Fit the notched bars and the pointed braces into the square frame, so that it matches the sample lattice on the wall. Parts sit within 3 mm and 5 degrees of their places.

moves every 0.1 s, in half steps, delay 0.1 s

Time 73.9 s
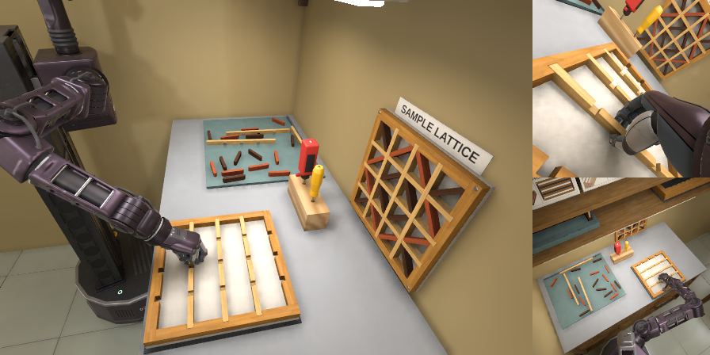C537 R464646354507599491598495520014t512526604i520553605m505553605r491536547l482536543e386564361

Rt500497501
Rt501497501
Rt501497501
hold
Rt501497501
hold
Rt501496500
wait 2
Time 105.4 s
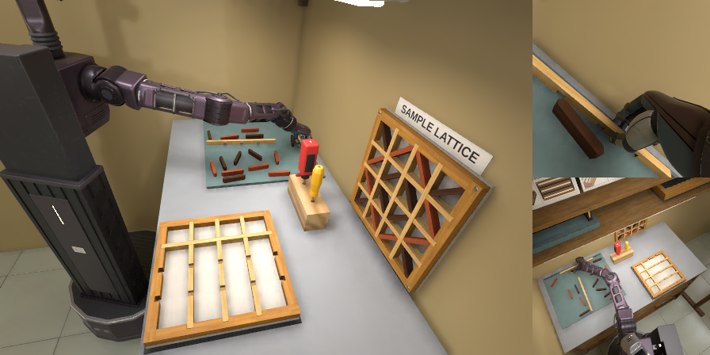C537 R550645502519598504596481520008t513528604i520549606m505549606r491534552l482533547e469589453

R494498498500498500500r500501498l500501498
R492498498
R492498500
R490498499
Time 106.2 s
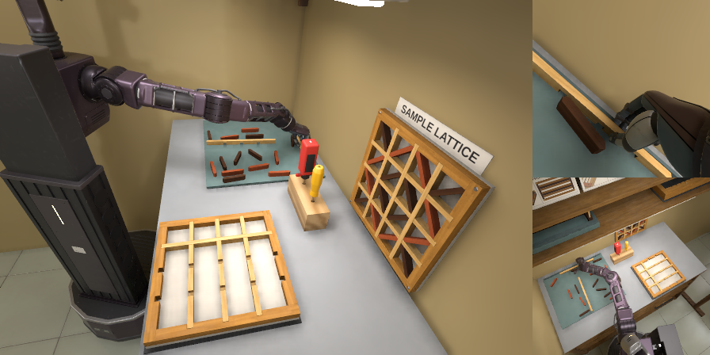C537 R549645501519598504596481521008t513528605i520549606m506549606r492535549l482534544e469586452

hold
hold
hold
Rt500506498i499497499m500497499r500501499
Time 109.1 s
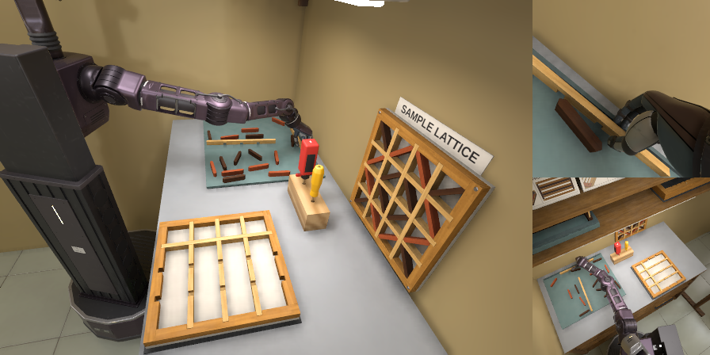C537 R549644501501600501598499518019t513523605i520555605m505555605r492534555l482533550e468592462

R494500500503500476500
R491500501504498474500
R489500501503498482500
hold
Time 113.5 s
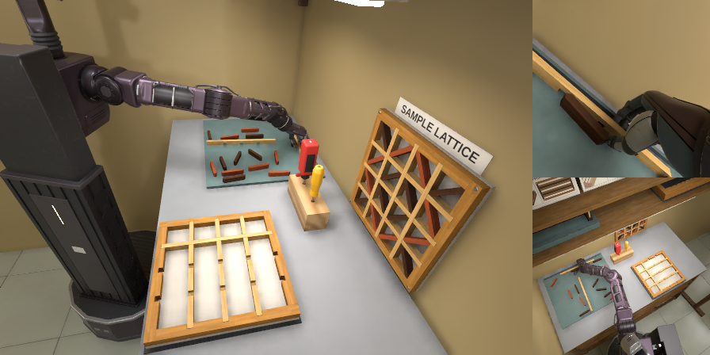C537 R546645501518598503597482518019t513523605i520555606m505555605r492535554l482533549e470582450

R502498501498500514500
R502498501495502522500r500499501
R501500502496502526500
R499504504497500522500
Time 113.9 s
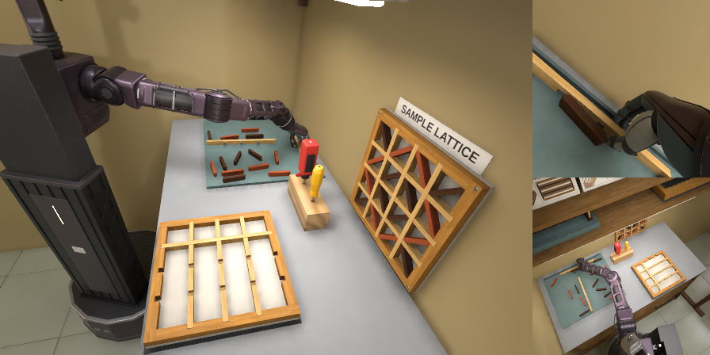C537 R547645500510599502598490517019t513523605i520555606m505555605r492534555l482533550e469587452

R497506503
R496506501
hold
hold
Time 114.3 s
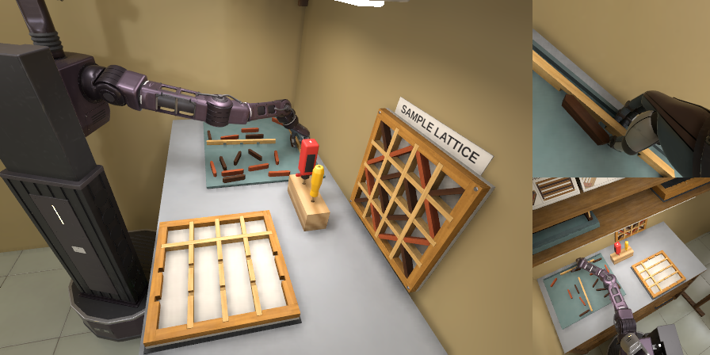C537 R546646501500600501598500518019t513523605i520555606m505555605r492534555l482533550e468591457

hold
Rt500506500i500494500m500495500
hold
Rt500507500i500493500m500495500
Rt500506500i500494500m500495500
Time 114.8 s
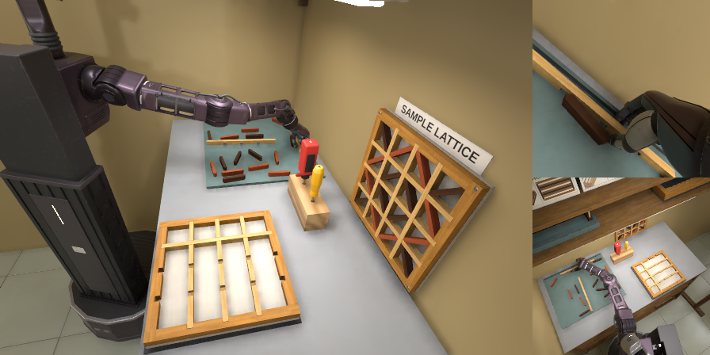C537 R546646501500600501598499518012t513527605i520551606m505552605r492534555l482533550e468591457

Rt500501499i499498499m500497500
Rt500507498i498495498m500498499
Rt501513495i498493497m499496497r500500498l501500498
Rt502517494i499492497m499495497
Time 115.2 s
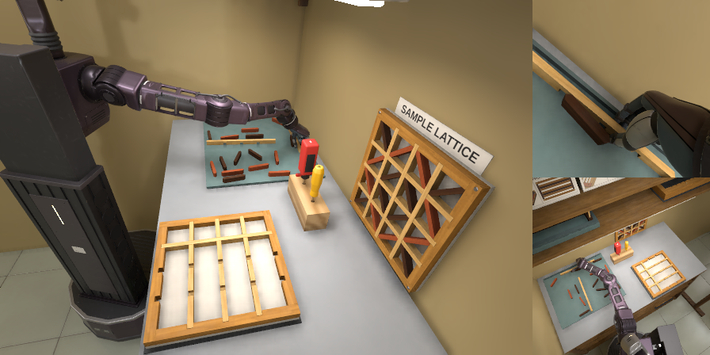C537 R546646501500600501598499517009t512527605i520549606m506549606r492534555l482533550e468591457

Rr500500497l501500498
Rt502514495l501500498
Rm500494497r500500498
Rr500500498l500500498
R496496499
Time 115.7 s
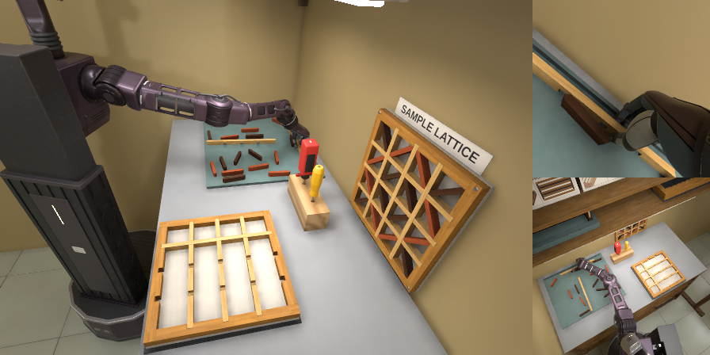C537 R546646501500600501598499517007t512529605i521549606m505549605r492534552l483533547e468591457

R496484499r499500498l500500498
R496470499
R492452493500496500500i498492497r500501498l500501498
R485442487501488498500
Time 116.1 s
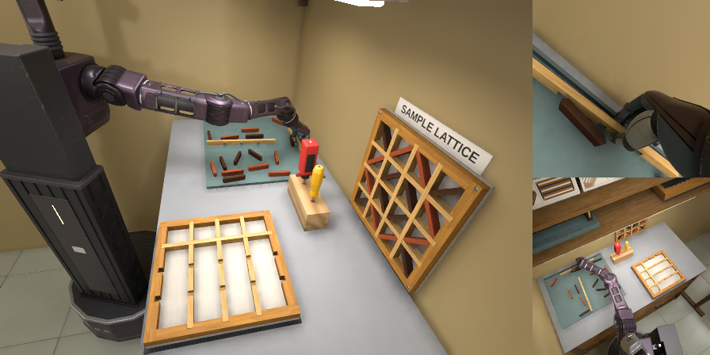C537 R546643501500600501598499518007t512529605i521549606m505549605r492533549l482533545e469590456

R472446483501476496500
R458462481501468496500e498346479
R447474473501466498500r499501499l500501499e488368486
R445478462503462497500
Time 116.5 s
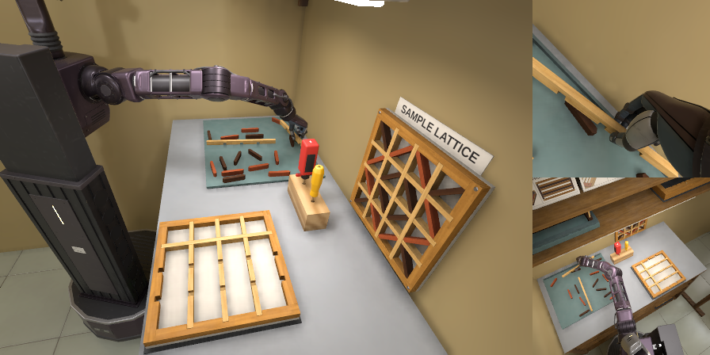C537 R541634498503600501594497534007t512529605i520549606m505549605r492534548l482534544e470568450

R441482453503456497500
R440486450503452497500
R441492455504452495500
R440496458504454495500
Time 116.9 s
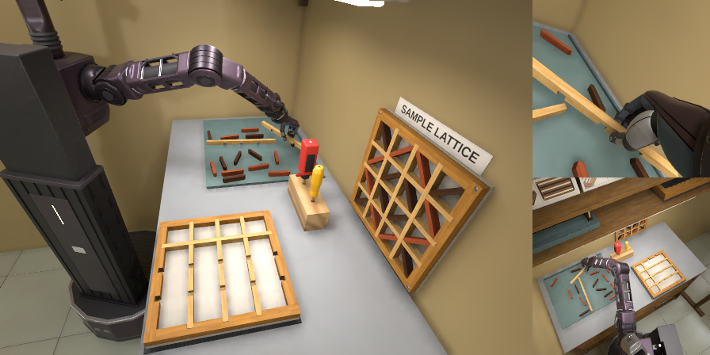C537 R532631490505600504582494556007t512529605i520549606m505549605r491535547l482535543e465553441

R440498463503454497500
R438498462502452499500
R436500462505450497500
R435500459507448498500
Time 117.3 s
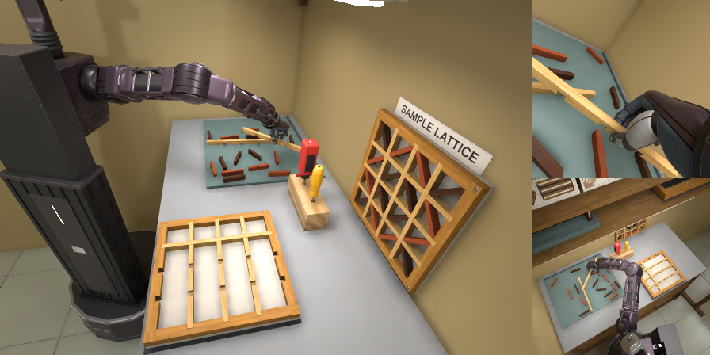C537 R519630481506599508558490581007t512529605i520549606m505549605r491535547l482535543e460558421

R435500459507446498500
R435500459506446500500
R435500459506446500500
R437498460506448500500
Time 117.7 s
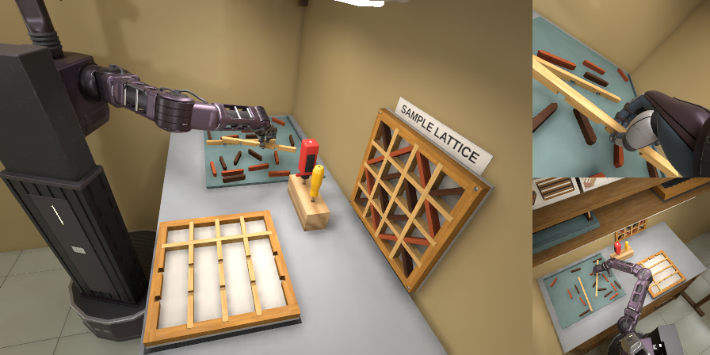C537 R507631472504599514526485595007t512529605i520549606m505549605r491535547l482535543e451570406

R438498458506448500500
R438498458506448500500
R440498458506448500500
R439498460506448502500e488510490
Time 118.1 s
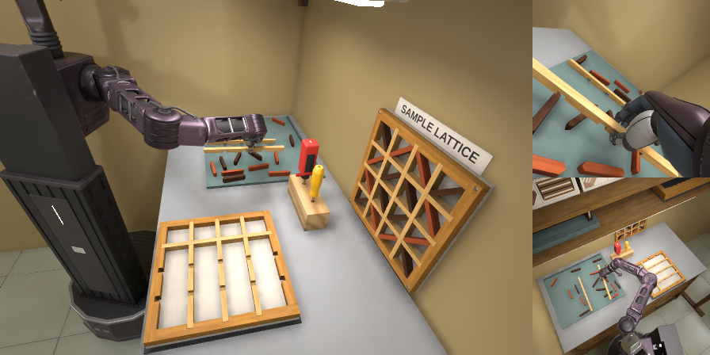C537 R495630463499598519492481598007t512529605i520549606m505549605r491535547l482535543e445578399

R441498461505450504500e494498494
R448500465505456504500e499492498
R456500472506462502500e502486501
R469498480504470501500e505482504
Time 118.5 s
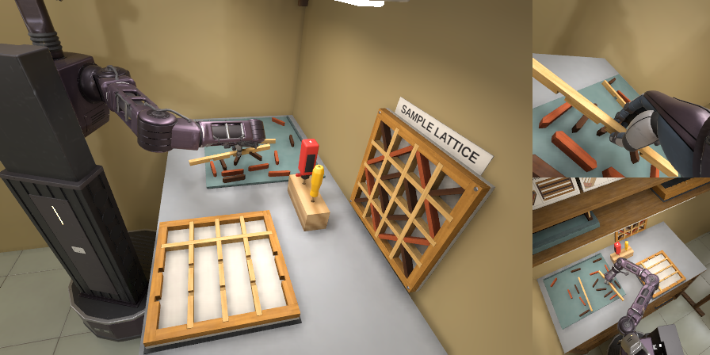C537 R484630456491597522463477590007t512529605i520549606m505549605r491535547l482535543e442579397

R479498487501482502500e507482504
R487500494499490502500e505488504
hold
hold
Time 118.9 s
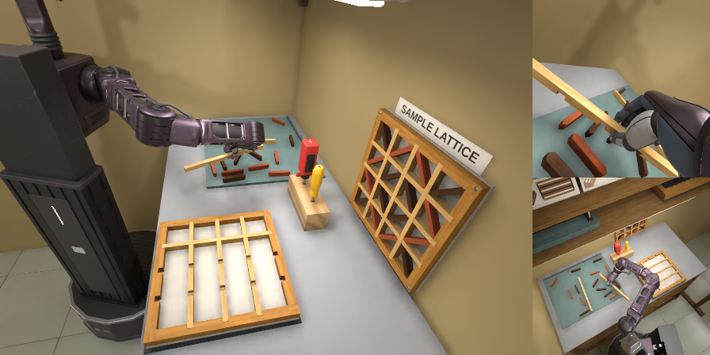C537 R480630453488597522453475584007t512529605i520549606m505549605r491535547l482535543e442575397

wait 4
R498500506
hold
hold
R499498502
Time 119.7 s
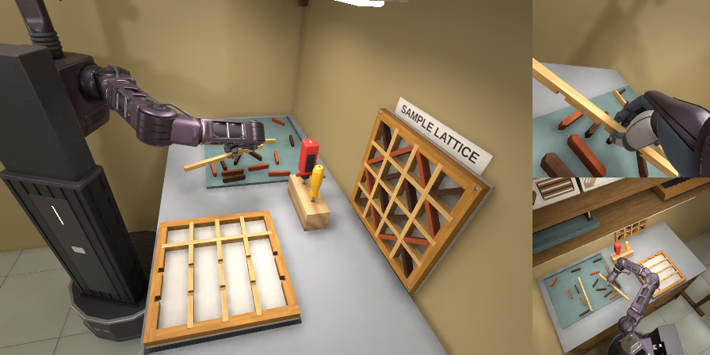C537 R480630453488597521452475584007t512529605i520549606m505549605r491535547l482535543e443575397

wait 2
B496498498
B485494491
B470488482
B456483474
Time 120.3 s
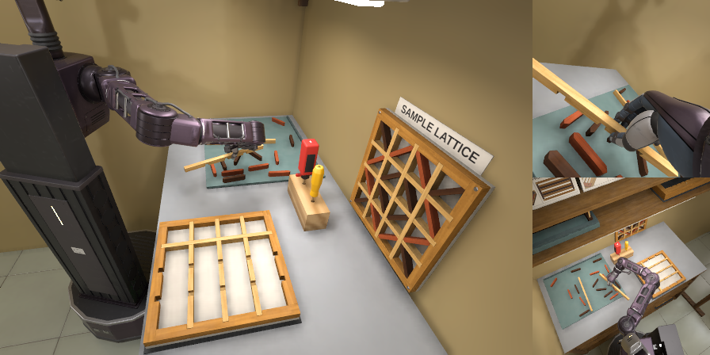C537 R480630452488597521453475585007t512529605i520549606m505549605r491535547l482535543e443575394

B447480470
B444479468
B447480469
B453482472
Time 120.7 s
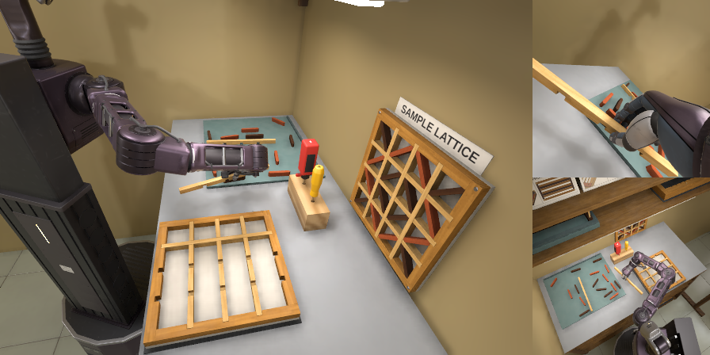C537 R485630418489597523460475588007t512529605i520549606m505549605r491535547l482535543e442575366

B465487479
B479492487
B490495493
B489492492
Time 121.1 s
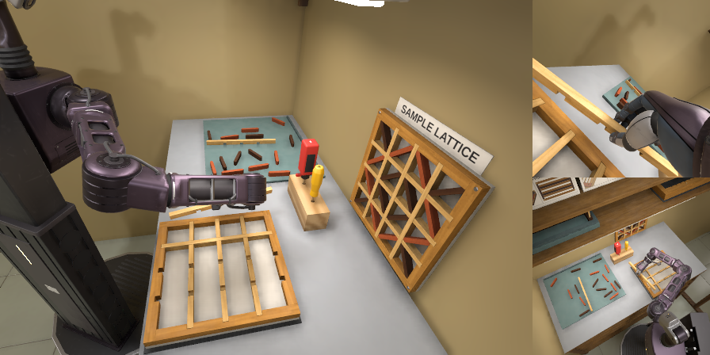C537 R486630393491597524466475591007t512529605i520549606m505549605r491535547l482535543e440575344

B478484486
B465474477
B456468471
B451465468
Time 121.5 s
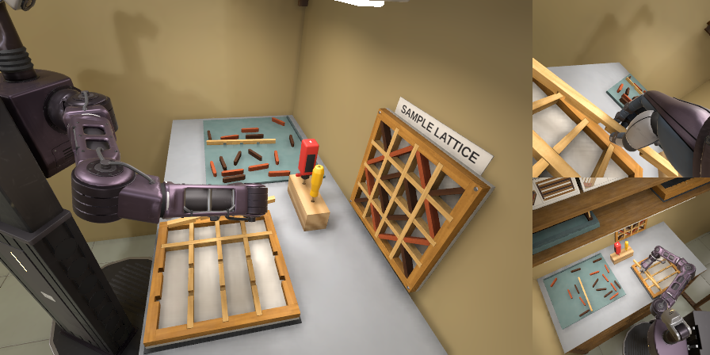C537 R488630380492597523469476592007t512529605i520549606m505549605r491535547l482535543e441575331

B453466469
B458470472
B468477479
B480486487
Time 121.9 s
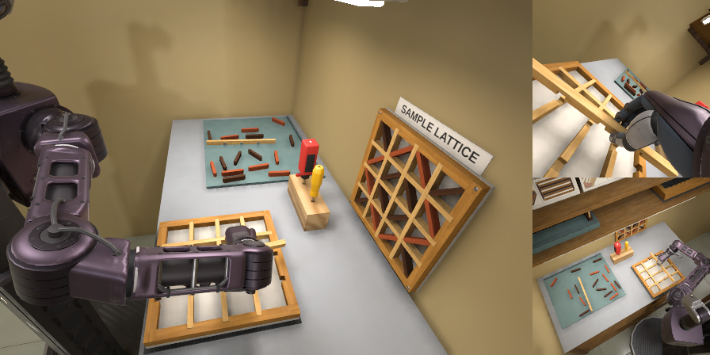C537 R492630344494597524478475594007t512529605i520549606m505549605r491535547l482535543e441575301

R498498510
hold
hold
hold
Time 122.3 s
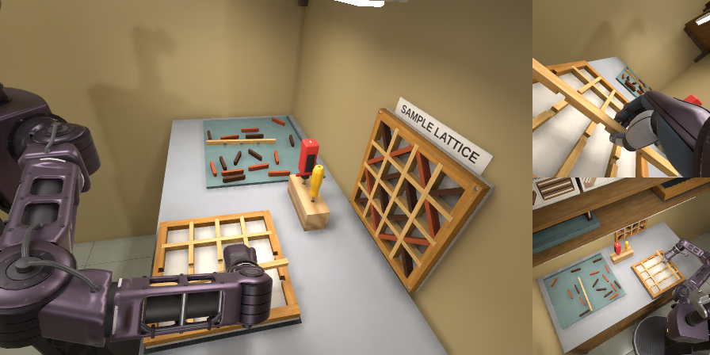C537 R492630336495597524480475595007t512529605i520549606m505549605r491535547l482535543e440575293

hold
hold
hold
hold
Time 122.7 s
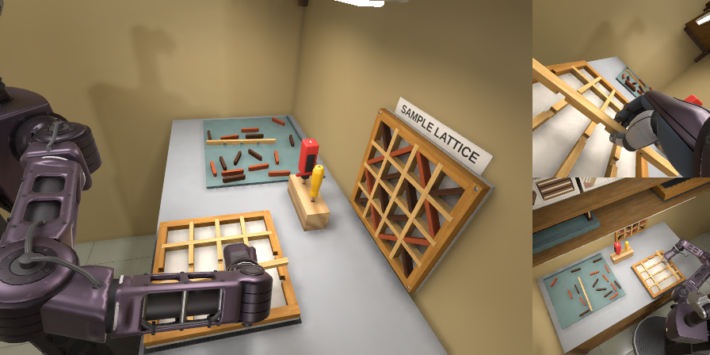C537 R492630336494597524480475595007t512529605i520549606m505549605r491535547l482535543e440575294

R498498500
R496498498
R496502498
R498508502
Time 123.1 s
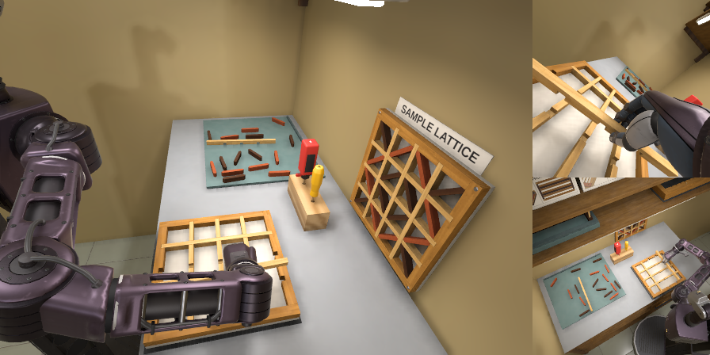C537 R492630336494597524480475595007t512529605i520549606m505549605r491535547l482535543e440575294

hold
hold
hold
hold
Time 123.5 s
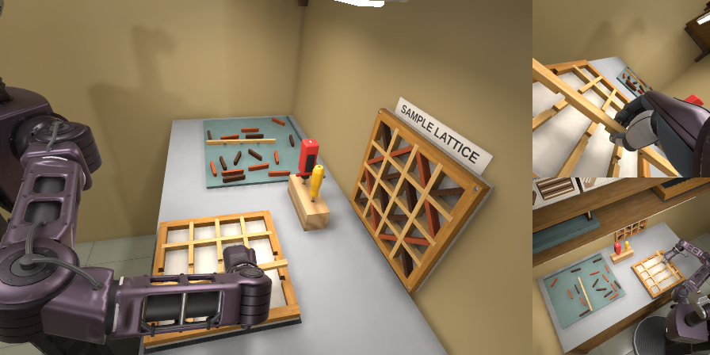C537 R492631336495597524480475595007t512529605i520549606m505549605r491535547l482535543e440576294

R498502502
R498506502500500502500
R500510502
R500512502500502504500
R500512502
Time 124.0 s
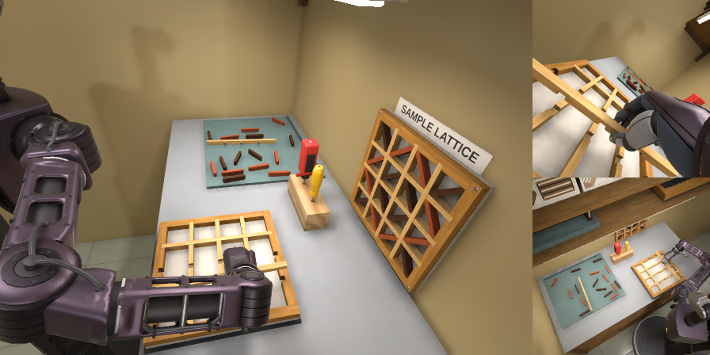C537 R492633336493597524480475595007t512529605i520549606m505549605r491535547l482535543e440576294

R498510504502502502500
R498510504502500502500
R500512502500502504500
R500512502
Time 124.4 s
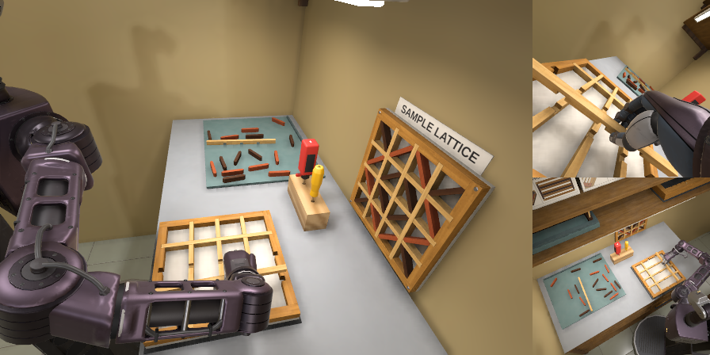C537 R492635336492596526481473595007t512529605i520549606m505549605r491535547l482535543e441578294

R500512502500502502500
R498510502
R498510502500500502500
R498512502
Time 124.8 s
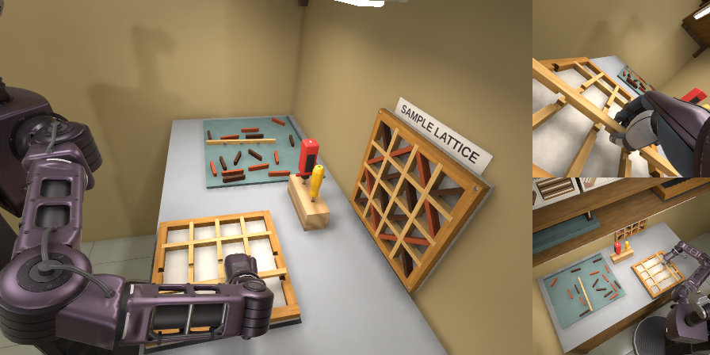C537 R492638336491596526483473595007t512529605i520549606m505549605r491535547l482535543e442579295

R500512502
R500512502
R498512504
R498510504
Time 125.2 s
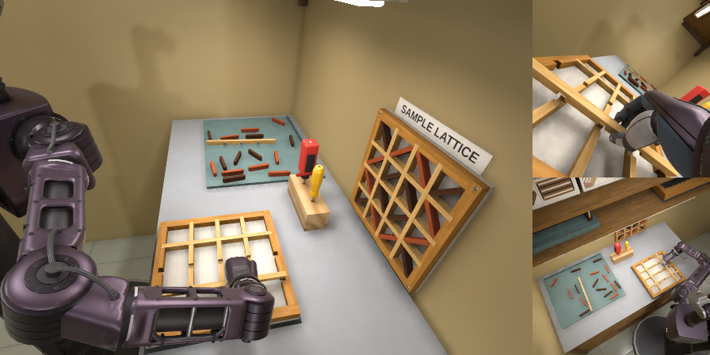C537 R492640336490596526483473595007t512529605i520549606m505549605r491535547l482535543e442580295

R498510502
R500506502
R502504504
R502500502i498491497m500495498r500501499
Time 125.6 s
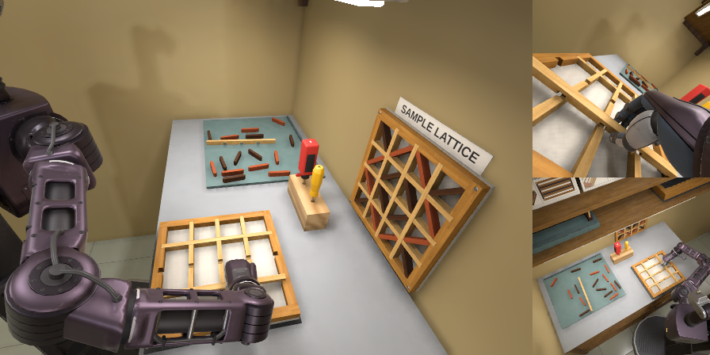C537 R492642336490596526483473595007t512529605i520549606m505549605r491535547l482535543e443582295

R502500498
R500500498494500498500
R498502502486500496500
R498502506480500496500
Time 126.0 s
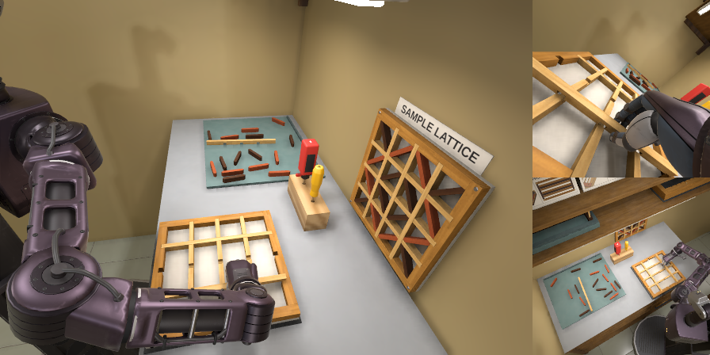C537 R492642335491597523483475595007t513529604i520549606m506550605r491536547l482535543e443582295

R498502506478500496500
R498502506476500494500
R496504508476500494500
R496508506482500496500
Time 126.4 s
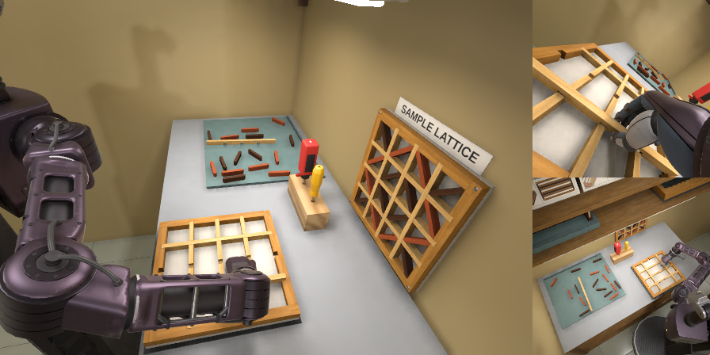C537 R492643336494599508482491598007t512530604i520549606m506550605r491536547l482535543e443576295

R498510504
R498512504
R498512504
R498508502
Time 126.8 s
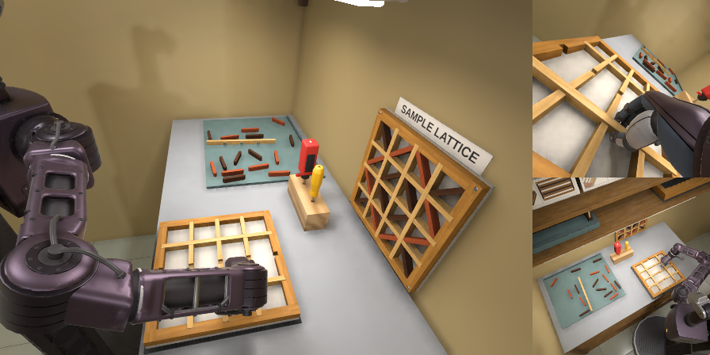C537 R492646336495600503482497598007t512529604i520549606m506550605r491536547l482535543e444574295

hold
hold
Rt501509498i499494498m500496499
Rt500502500i500499500m500499500
Rt500498500i500502500m500502500
